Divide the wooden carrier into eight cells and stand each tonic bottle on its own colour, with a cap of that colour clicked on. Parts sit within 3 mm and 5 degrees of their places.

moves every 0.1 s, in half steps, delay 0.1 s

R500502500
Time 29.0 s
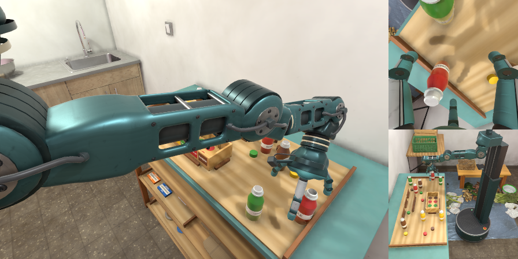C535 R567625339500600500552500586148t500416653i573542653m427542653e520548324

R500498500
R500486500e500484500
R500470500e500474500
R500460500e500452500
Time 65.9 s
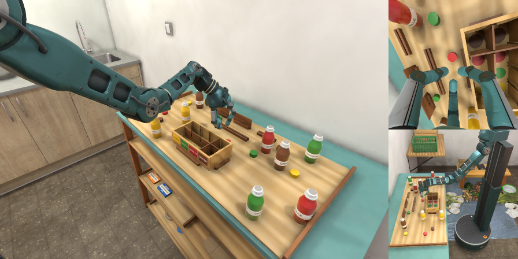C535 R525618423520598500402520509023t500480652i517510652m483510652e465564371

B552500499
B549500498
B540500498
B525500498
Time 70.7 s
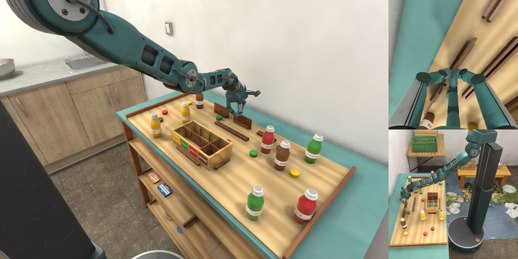C535 R546630460514598512424519437002t500487653i506504653m494504652e487556392

R506474498
R506454492498506501500
R509438481498516501500
R512438461494532502500
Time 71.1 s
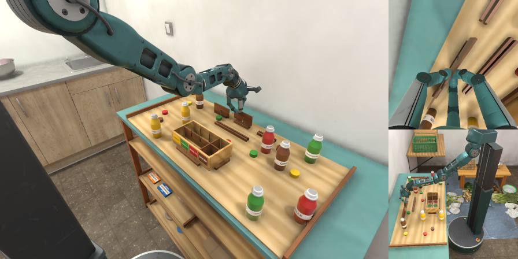C535 R546624460514598511423518438000t500488653i506503652m494503652e486559390

R517444441490548503500
R522446434490556503500
R524448429490558503500
R524450429489558505500
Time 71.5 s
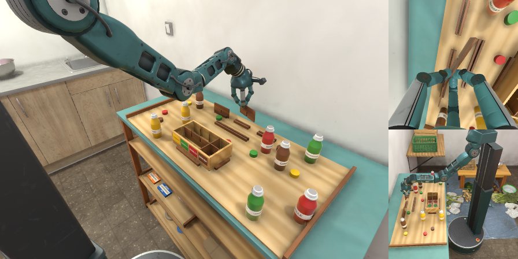C535 R549611449515599502408515465000t500488653i506503652m494503652e485561389

R524450429489560507500
R526452433492556508500
R523458438492550508500
R517470454493538506500
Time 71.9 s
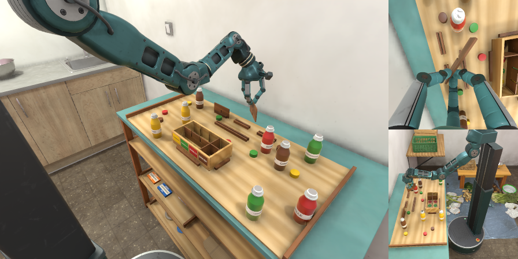C535 R554599433509599491401510506000t500488653i506503652m494503652e490556390

R511482472495522503500
R507494486497510503500
hold
hold
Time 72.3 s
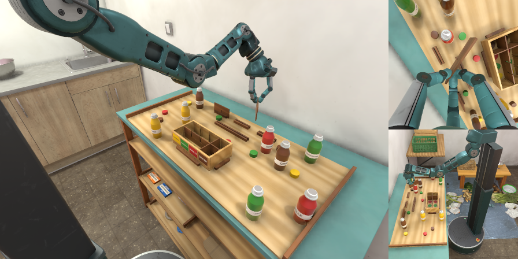C535 R556594426504599486404507526000t500488653i506503652m494503652e494552390

hold
R502502499 B494500500
B484500500
B473500500
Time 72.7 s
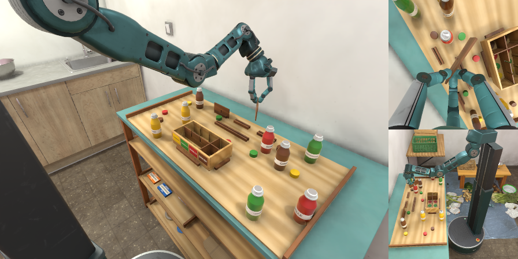C535 R556594426503599486404507526000t500488653i506503652m494503652e494551390

B463500500
B453500500
B446500500
B440500499
